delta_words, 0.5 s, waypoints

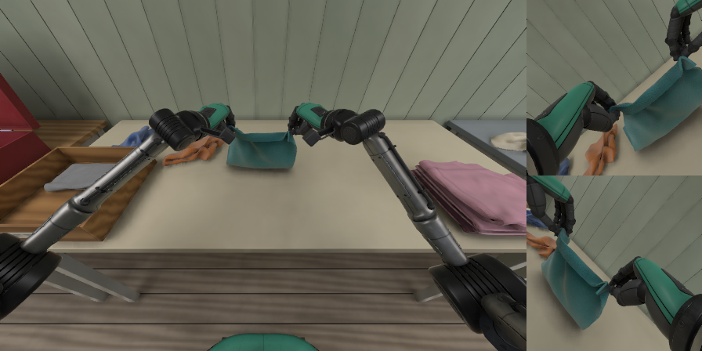R 94 275 484, -25 83 49, -39 -55 73, 0, tips 14 48 121, 18 58 126, 4 49 121, -13 51 122, -28 52 109. L -101 275 485, 17 83 53, -25 55 -80, 0, tips 17 -48 120, 16 -63 126, 4 -54 125, -13 -51 122, -28 -53 109. Base. Head 0 35. Camera 474, 0 69 72, 100 0 0

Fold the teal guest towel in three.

R down 59 near 61 tipnear 3 tipright 1t506527483i501477490m501498499r500501500l500500500 L down 59 near 60 tipnear 3 tipleft 1t503476486i503525490m500508495r500500500l500500500 B500500500
